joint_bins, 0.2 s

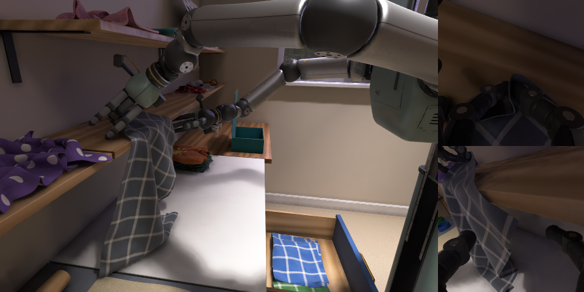R joints 87 32 -124 75 31 7 -161, 770 -23 1037, 60 79 -10, 76 -60 -23, 75, tips 0 -47 145, 23 102 129, 0 45 147, -23 101 131. L joints 103 32 -101 70 -49 -20 -131, 854 238 1125, 78 2 -63, 18 -96 19, 0, tips 0 8 144, 23 -78 146, 0 -6 148, -23 -78 145. Torso joints 744. Base. Camera 467 831 1268, 17 -93 -32, -98 -19 2

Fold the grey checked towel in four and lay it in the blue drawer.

128 124 130 127 126 124 128 152 128 128 128 128 128 128 128 128 128 128 128 128 128 128 128 128 128 128 128 0 128 128 128 128 128 128 128 128 128 128 128 128 128 128 128 128
